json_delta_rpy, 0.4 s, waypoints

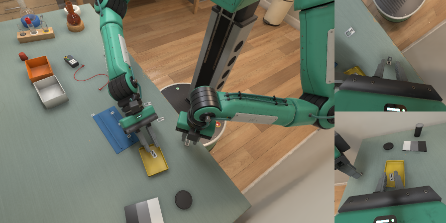R 552 234 40, 9 82 -57, 99 -11 0, 21. L 431 293 29, -1 -1 -100, -55 83 0, 30. Camera 731 430 631, -43 -37 -82, -75 66 9

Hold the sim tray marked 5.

{"right": {"position": {"x": -0.3, "y": -0.1, "z": 0.1}, "rotation": {"roll": 0.0, "pitch": -0.1, "yaw": 0.0}}, "left": {"position": {"x": 2.2, "y": -0.3, "z": -5.6}, "rotation": {"roll": 0.0, "pitch": -0.1, "yaw": 0.2}}}
